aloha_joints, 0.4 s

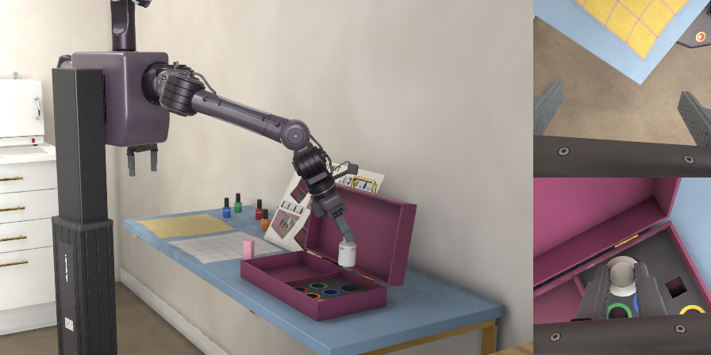R joints 91 129 -110 83 -43 5 84, 173 -764 160, 37 -28 -88, -61 -79 0, 23. L joints 114 75 -129 139 -75 -8 76, 296 269 182, 0 0 -100, -96 -27 0, 110. Torso joints 813. Base. Camera -1158 -1817 607, 70 70 -18, 71 -71 0
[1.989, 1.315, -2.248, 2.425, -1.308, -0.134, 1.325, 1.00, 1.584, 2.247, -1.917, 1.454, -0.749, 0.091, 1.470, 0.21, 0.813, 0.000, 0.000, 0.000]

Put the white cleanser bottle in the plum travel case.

[1.989, 1.318, -2.249, 2.425, -1.307, -0.135, 1.323, 1.00, 1.702, 2.222, -2.110, 1.391, -0.604, 0.017, 1.547, 0.00, 0.813, 0.000, 0.000, 0.000]
